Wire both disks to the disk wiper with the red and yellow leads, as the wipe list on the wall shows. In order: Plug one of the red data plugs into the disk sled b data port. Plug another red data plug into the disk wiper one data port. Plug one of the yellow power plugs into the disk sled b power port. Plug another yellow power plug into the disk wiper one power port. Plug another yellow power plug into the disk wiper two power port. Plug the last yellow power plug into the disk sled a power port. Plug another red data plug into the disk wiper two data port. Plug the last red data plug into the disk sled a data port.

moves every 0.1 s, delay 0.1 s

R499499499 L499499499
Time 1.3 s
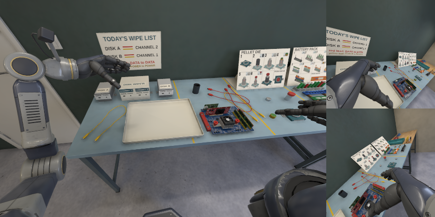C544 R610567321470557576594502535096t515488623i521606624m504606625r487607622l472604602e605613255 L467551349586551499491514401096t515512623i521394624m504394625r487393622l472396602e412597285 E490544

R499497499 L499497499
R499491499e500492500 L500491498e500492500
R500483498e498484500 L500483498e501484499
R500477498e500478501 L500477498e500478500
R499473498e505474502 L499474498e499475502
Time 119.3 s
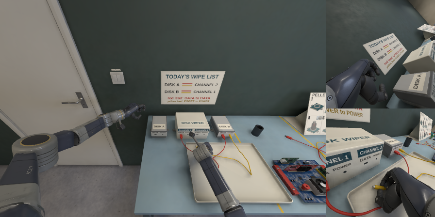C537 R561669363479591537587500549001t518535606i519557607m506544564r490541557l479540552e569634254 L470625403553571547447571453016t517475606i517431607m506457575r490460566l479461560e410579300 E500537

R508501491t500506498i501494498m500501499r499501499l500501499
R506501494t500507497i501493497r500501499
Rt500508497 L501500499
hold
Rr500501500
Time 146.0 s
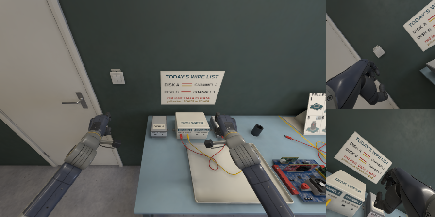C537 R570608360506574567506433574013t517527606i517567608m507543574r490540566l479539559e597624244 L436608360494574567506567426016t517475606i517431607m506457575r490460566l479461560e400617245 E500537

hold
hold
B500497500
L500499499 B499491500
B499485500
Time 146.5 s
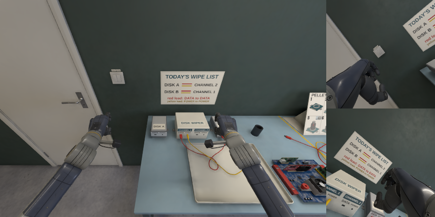C537 R571608360506574567507433574013t517527606i517567608m507543574r490540566l479539559e598624243 L436608360495574567507567426016t517475606i517431607m506457575r490460566l479461560e401617244 E500537

B499479500
R504500499 B499474500
B498468500
B497463499
B497457499
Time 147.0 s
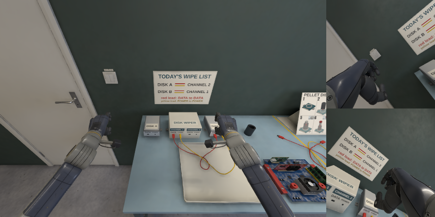C537 R571608360506574567507433574013t517527606i517567608m507543574r490540566l479539559e596624243 L436608360495574567506567426016t517475606i517431607m506457575r490460566l479461560e399617245 E500537

B497453500
B497449500
B497445499
B497441499
B496438500
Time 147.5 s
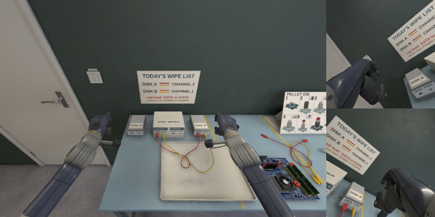C537 R571608360506574567507433574013t517527606i517567608m507543574r490540566l479539559e595624244 L436608360495574567507567426016t517475606i517431607m506457575r490460566l479461560e398617245 E500537

B496436500
B496434500
B496432499
B495431499
B495431499
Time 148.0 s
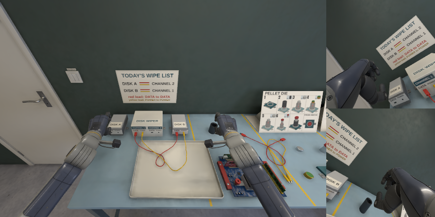C537 R571608360506574567507433574013t517527606i517567608m507543574r490540566l479539559e594624244 L436608360494574567506567426016t517475606i517431607m506457575r490460566l479461560e397617245 E500537

B496431500
B496431500
B496432500
B496433499
B496435499
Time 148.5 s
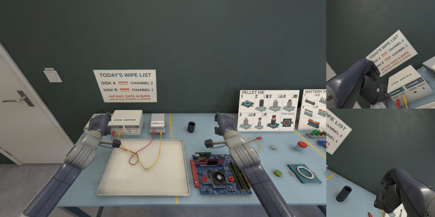C537 R571608360506574567507433574013t517527606i517567608m507543574r490540566l479539559e594624244 L436608360494574567506567426016t517475606i517431607m506457575r490460566l479461560e396617245 E500537

B496438499
B496442500
B497445500
B497449500
B497453499
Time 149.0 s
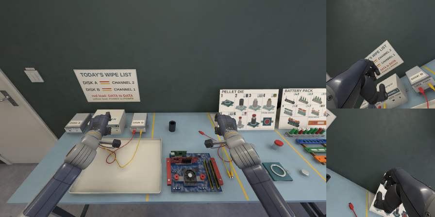C537 R571608360506574567507433574013t517527606i517567608m507543574r490540566l479539559e594624244 L436608360494574567506567426016t517475606i517431607m506457575r490460566l479461560e397617245 E500537

B497458499
B498462500
B498468500
B498474500
B499479500
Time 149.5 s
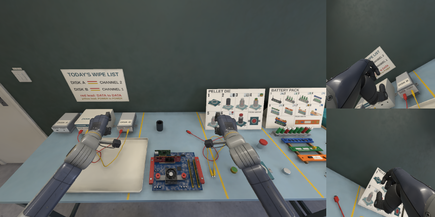C537 R570608360506574567507433574013t517527606i517567608m507543574r490540566l479539559e595624244 L435608360494574567506567426016t517475606i517431607m506457575r490460566l479461560e398617245 E500537

B499485500
B499491500
hold
hold
hold
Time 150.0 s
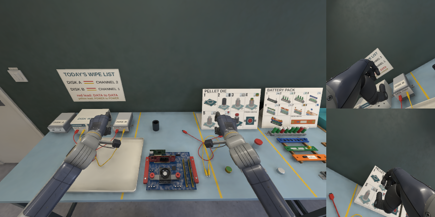C537 R570608360506574567507433574013t517527606i517567608m507543574r490540566l479539559e597624244 L435608360494574567506567426016t517475606i517431607m506457575r490460566l479461560e400617245 E500537

hold
hold
R501500498500499500500t501499500i500501500
R501504496497493499500t500491501i499509500
R501509495493487499500t499488502i498513502
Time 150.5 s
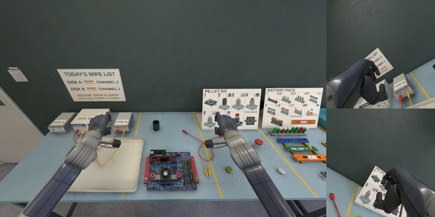C537 R570609359505575566505433574014t517527607i517567608m507543574r490540566l479539559e598624243 L436608360494574567506567426016t517475606i517431607m506457575r490460566l479461560e400617244 E500537

R503511494492484499500t498488502
R503511493492484498500i499506502
R502511492492484498500
R501511493491484499500
R500511493491484499500
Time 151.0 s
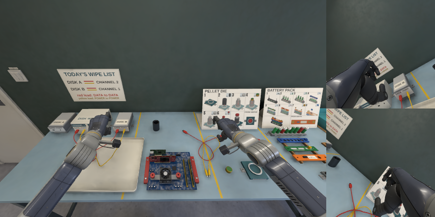C537 R571616356489585551477447582034t515513609i515580610m507543574r490540566l479539559e623596241 L436608360494574567506567426016t517475606i517431607m506457575r490460566l479461560e400617245 E500537

R500510494492485499500
R500508494494488500500e516425518
R500505495495491500500e506442518
R502504498496494499500e501475511
R502504499497495499500e499516499
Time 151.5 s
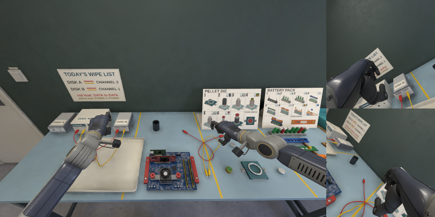C537 R571620353481590539460457581034t515513609i515580610m507543574r490540566l479539559e630566247 L436608360494574567506567426016t517475606i517431607m506457575r490460566l479461560e400617244 E500537

R500505497496492500500
R500507494494488500500
R501510493493485499500
R500512494492484498500
R499512494492484498500
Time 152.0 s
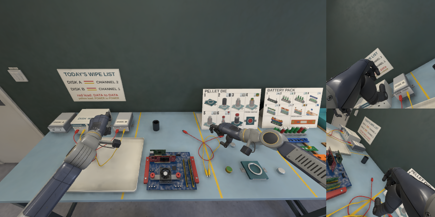C537 R572625351476594525443466575034t515513609i515580610m507543574r490540566l479539559e628579247 L436608360494574567506567426016t517475606i517431607m506457575r490460566l479461560e400617245 E500537

R500512494492484498500
R501513493492484498500e495501523
R500514492492484498500e495498523
R500514492492484497500
R500515492492484497500
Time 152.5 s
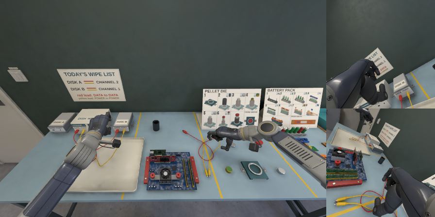C537 R572633347475597502421478558034t515513609i515580610m507543574r490540566l479539559e626582257 L436608360494574567506567426016t517475606i517431607m506457575r490460566l479461560e400617244 E500537

R500516492493484497500
R500518491493484497500
R500520489493484496500
R500524486494484495500e490500522
R500528484495484494500e490501520
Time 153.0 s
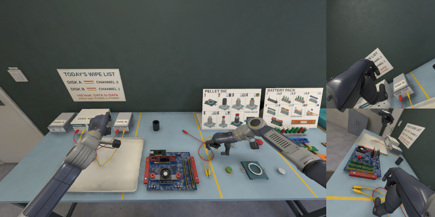C537 R573644341484597482406490533034t515513609i515580610m507543574r490540566l479539559e621583269 L436608360494574567506567426016t517475606i517431607m506457575r490460566l479461560e400617244 E500537

R500528484496485494500e490503516
R499524486497488495500
R499513492498493497500
R500504497
hold
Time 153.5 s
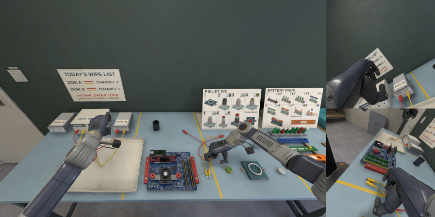C537 R573656334496597474401499513034t515513609i515580610m507543574r490540566l479539559e617585276 L436608360494574567506567426016t517475606i517431607m506457575r490460566l479461560e400617244 E500537

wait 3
R499499499
R498498499
hold
R500499499
hold
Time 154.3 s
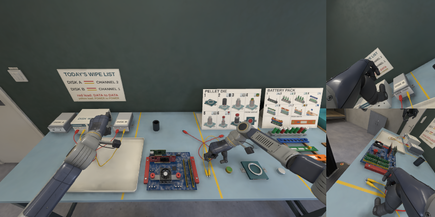C537 R573655334496597474401500513034t515513609i515580610m507543574r490540566l479539559e617585276 L436608360494574567506567426016t517475606i517431607m506457575r490460566l479461560e400617244 E500537

hold
R499503497500505500500
R500508494500512499500
R501511492500516499500
R500512492501517500500e509506478
R499512493501517500500
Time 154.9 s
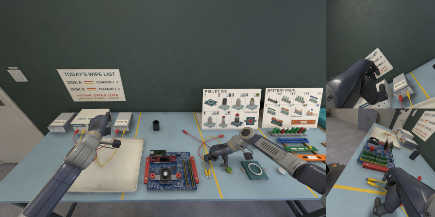C537 R573660332492597476406500534034t515513609i515580610m507543574r490540566l479539559e620587268 L436608360494574567506567426016t517475606i517431607m506457575r490460566l479461560e400617244 E500537

R500513493500516500500
R500513494500512500500
R499512496500507500500
R500510498500503500500
R500509498500502500500
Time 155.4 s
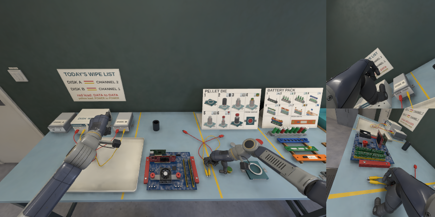C537 R572666330487597478414500551034t515513609i515580610m507543574r490540566l479539559e621591261 L436608360494574567506567426016t517475606i517431607m506457575r490460566l479461560e400617244 E500537

R501506496
R504502493
R505499492
R505499491
R505499491
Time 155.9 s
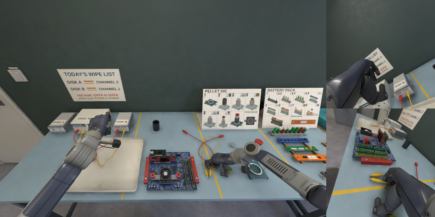C537 R574668327487597478415500552034t515513609i515580610m507543574r490540566l479539559e621593258 L436608360494574567506567426016t517475606i517431607m506457575r490460566l479461560e400617244 E500537

R504499491e503497494
R504500491e503497494
R505500492e502498493
R506499493
R507499493
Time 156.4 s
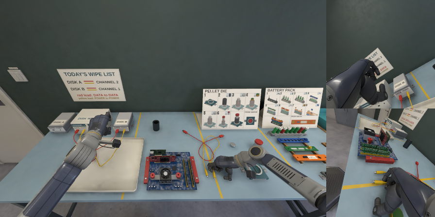C537 R577668323487597478415500552034t515513609i515580610m507543574r490540566l479539559e623592254 L436608360494574567506567426016t517475606i517431607m506457575r490460566l479461560e400617244 E500537

R504495495
R500489498
R499489500
hold
R499499499
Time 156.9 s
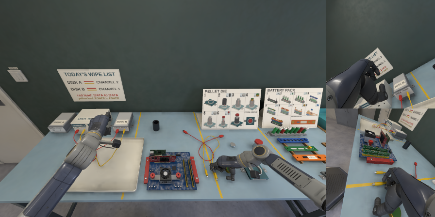C537 R578665322487597478415500552034t515513609i515580610m507543574r490540566l479539559e624590252 L436608360494574567506567426016t517475606i517431607m506457575r490460566l479461560e400617244 E500537

hold
hold
R497502498500498500500
R494505498501494500500
R492507498501492500500
R491506498500492500500
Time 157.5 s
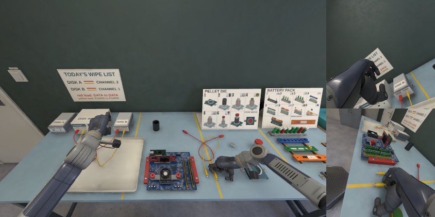C537 R577667322488597478412500547034t515513609i515580610m507543574r490540566l479539559e623591253 L436608360494574567506567426016t517475606i517431607m506457575r490460566l479461560e400617244 E500537

R490504498500493500500
R489501499500494500500e498499512
R488499500500494500500e498497513
R488499500500494500500
R493495500500495500500
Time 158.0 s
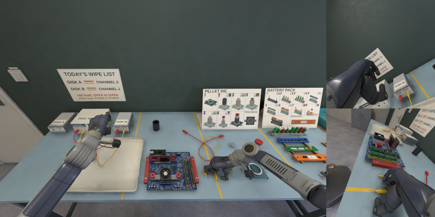C537 R571668322491597476407500536034t515513609i515580610m507543574r490540566l479539559e622591259 L436608360494574567506567426016t517475606i517431607m506457575r490460566l479461560e400617245 E500537

R500488500500497500500
R503488499
R502494499500499500500
hold
hold
